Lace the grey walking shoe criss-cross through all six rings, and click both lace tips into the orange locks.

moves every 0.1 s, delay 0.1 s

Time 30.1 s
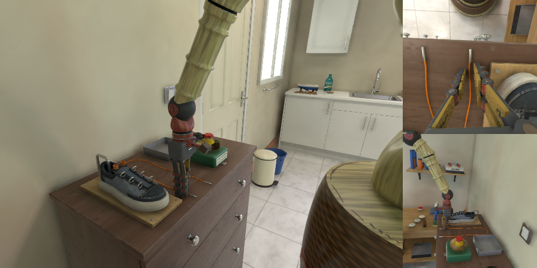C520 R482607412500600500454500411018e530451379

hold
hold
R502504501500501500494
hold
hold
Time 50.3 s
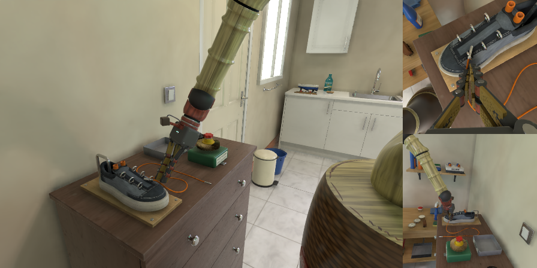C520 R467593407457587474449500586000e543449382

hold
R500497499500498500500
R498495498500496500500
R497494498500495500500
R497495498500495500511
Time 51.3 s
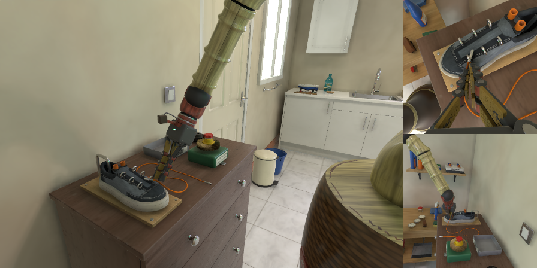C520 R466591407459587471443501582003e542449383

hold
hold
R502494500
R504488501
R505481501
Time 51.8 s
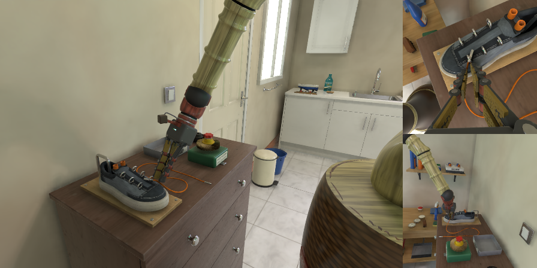C520 R466591407459587471443501582011e542448383

R504479499501500500500
R496483495505503498500
R488489489509507495500
R482494484512510493500
R480496483514511492500
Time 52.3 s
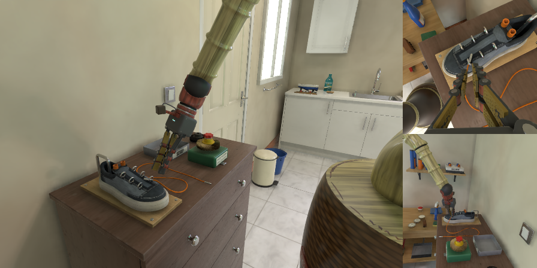C520 R465583406460589478447497585011e544441378

R480497484514511493500
R481496486513510494500
R487497489509507496500
hold
R501498499501501500500
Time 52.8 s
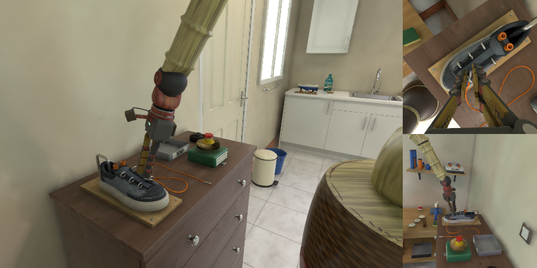C520 R455582399469595504461483590011e535435366

hold
hold
R500504502502499496500
R499509504503498493500
R498510503503499494500
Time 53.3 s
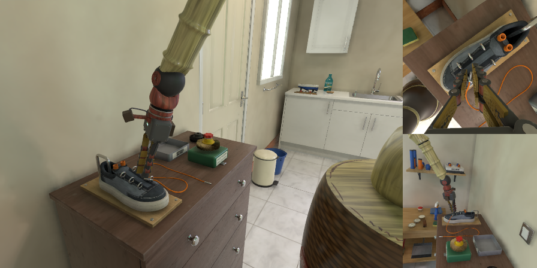C520 R455583399471595506461482590011e534435365

R499508502
R501506501
R502505501
hold
R501502500
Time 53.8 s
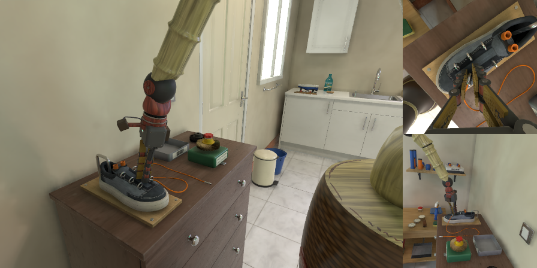C520 R454587400475597508459482589011e529437366

hold
R501502500500500500489
hold
hold
hold
hold
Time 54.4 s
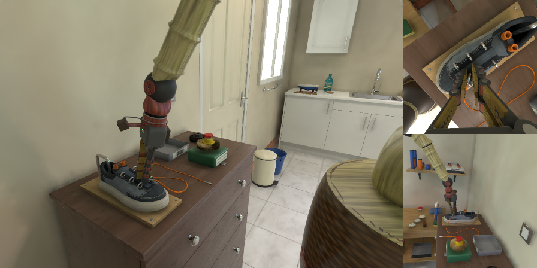C520 R454587400476597508459482589009e529438366

hold
hold
hold
hold
hold
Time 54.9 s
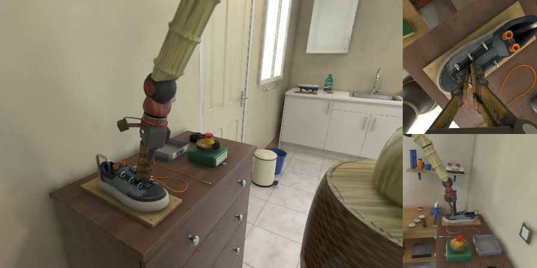C520 R454588399476597508459482590005e529438366

R500499501499498503500
R500497500497498507500
R499495500496498510500
R499494500496497511500
R498493500496497512500
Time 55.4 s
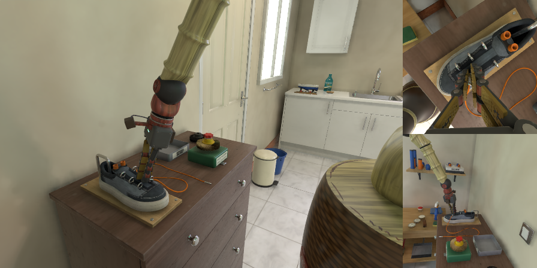C520 R454587400466594503459483590005e532438367

R497492500496497513500
R499493498495495513500
R499492497495493512500e517514503
R499490496496491511500
R497488494496490510500
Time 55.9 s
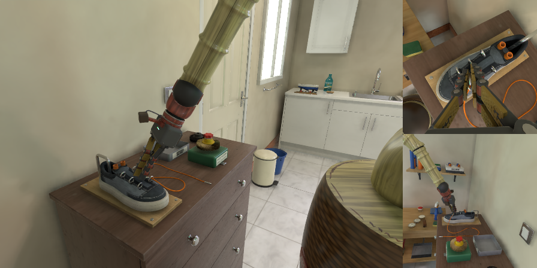C520 R453585399450586493456482588004e544444368

R495485490497488507500
R493483485499487503500
R488483480500488500500
R482484476499489496500
R475491473497493489500
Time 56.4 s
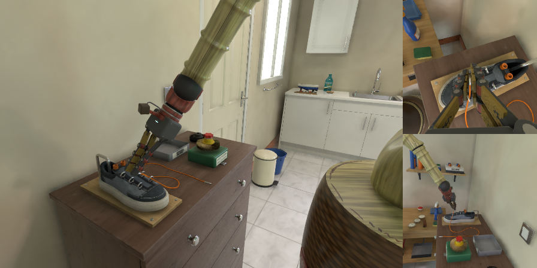C520 R449578392446581478440481577004e546445368

R469497473496498483500
R466501469497500482500
R465500465500499486500
R467497459503497490500
R468494454505496493500
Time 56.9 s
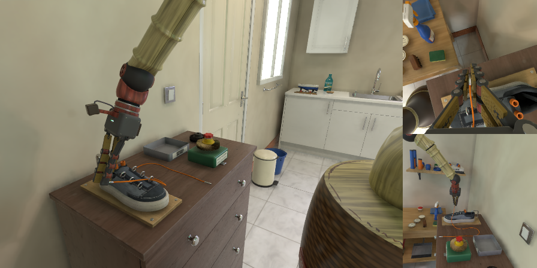C520 R432577377470591473433500574004e528444365

R468493452505496496500
R468494452504497497500
R468495454503497497500
R467495455503498498500
R467495454502498498500
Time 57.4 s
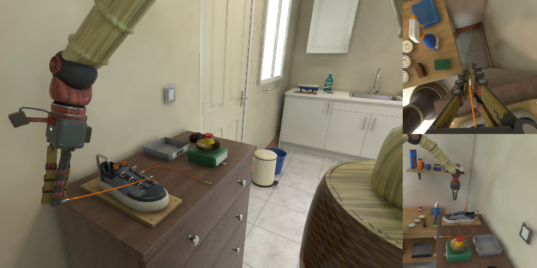C520 R415575353479596479428500570004e516448351

R469495456502498498500
R481495471
R494497488
hold
R503497503
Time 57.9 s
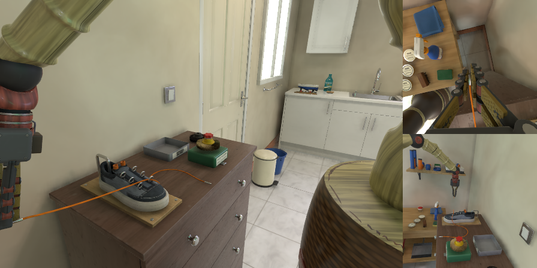C520 R405574337482597481427500568004e508453342

hold
hold
hold
hold
hold
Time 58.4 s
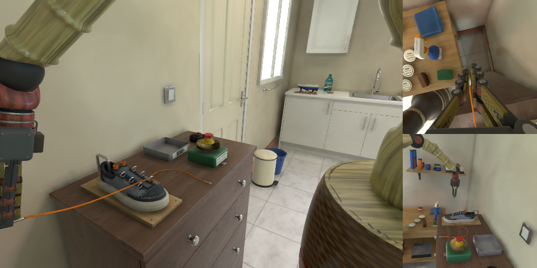C520 R405574337482596481427500568004e508453342

R503498502500500500500
hold
hold
hold
R501498500
hold
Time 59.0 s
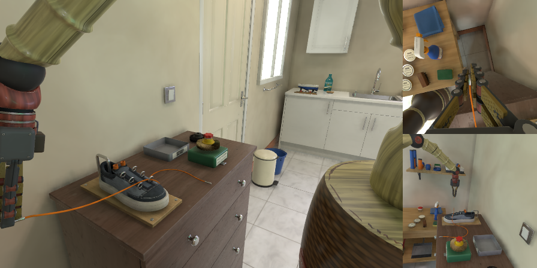C520 R405574338482597481427500568004e508453342

hold
hold
R516499518502504498500
R530501535503509496500
R538502545504512495500
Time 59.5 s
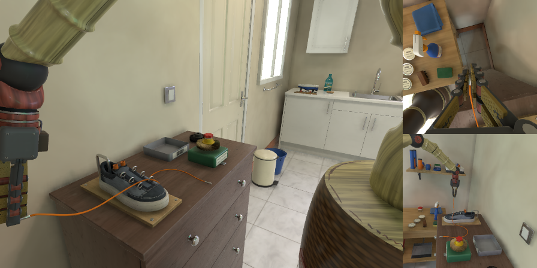C520 R406574339483597482428500570004e509452343

R538502546505513494500
R536505544505515493500
R533509541505518492500
R529513539505522491500
R524517537505524490500
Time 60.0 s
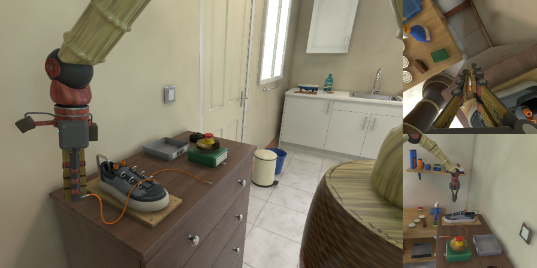C520 R425578363490599494451501587004e515447350

R515521535504525492500
R505526532503525494500
R493530529502523497500
R483532526501519499500
R477528523501515500500
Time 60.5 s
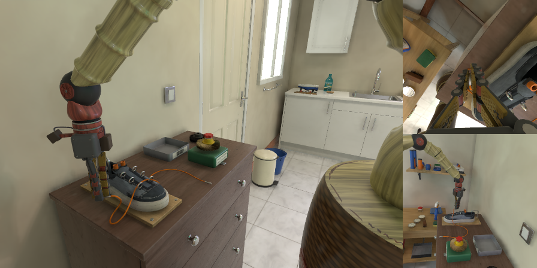C520 R428591380500600500490500600004e510456357

R475523521501511501500
R474518520501508501500
R475515519500506501500
R478512516500505501500
R483511512500504501500
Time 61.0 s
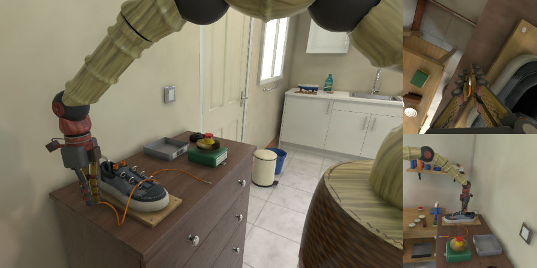C520 R414602390501600500507500600004e500474363

R489510508
R494508505501500501510
R497504502
R499500500500500501500
hold
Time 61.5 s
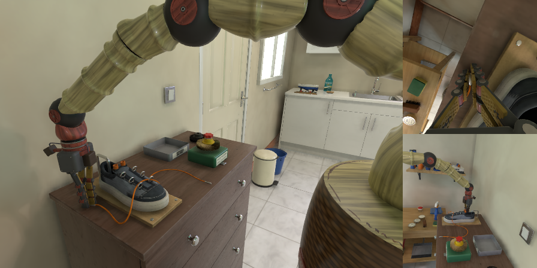C520 R409607394500600500510500600004e497484366

hold
hold
hold
hold
hold
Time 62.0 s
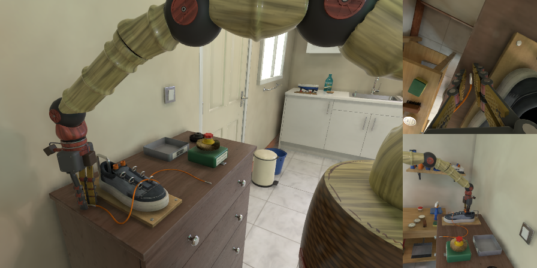C520 R409607393500600500510500600016e497484366

hold
hold
hold
hold
hold
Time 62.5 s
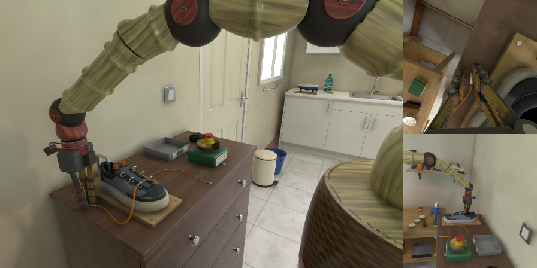C520 R409607393500600500510500600016e497484366

hold
hold
hold
hold
hold
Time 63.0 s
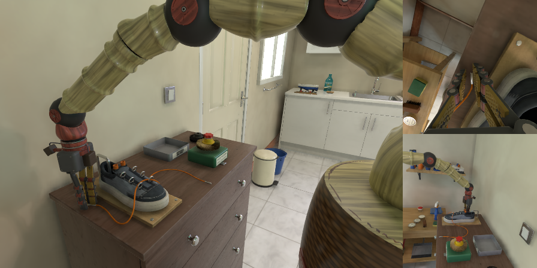C520 R409607393500600500510500600016e497484366

hold
hold
R511486499500500500503
R522474498500500500503
R534472497500500500503
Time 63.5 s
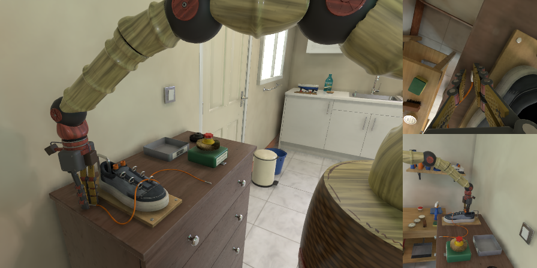C520 R412605393500600500510500600016e497482366

R540482495500500500503
R529493496
R511496499
hold
hold
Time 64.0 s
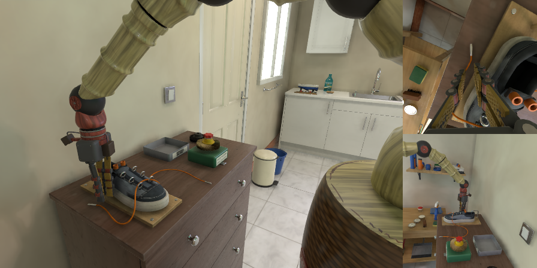C520 R424598392499600500510500600019e505467365

hold
hold
hold
hold
hold
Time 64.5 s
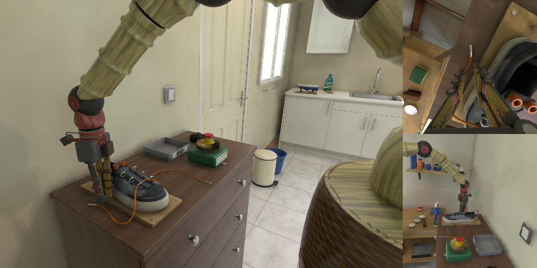C520 R424598392500600500510500600019e505467365

hold
hold
R498510498500503500500
R496520496500506500500
R497525496
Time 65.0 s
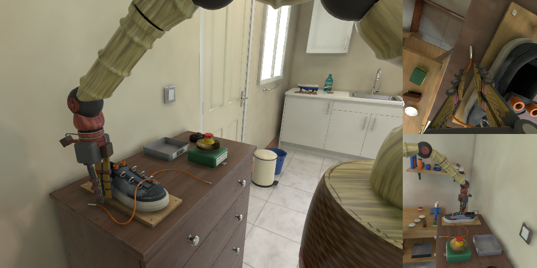C520 R423601392500600500512500599019e504468365

R498517499
R499514499
hold
R499514498499500501500
hold
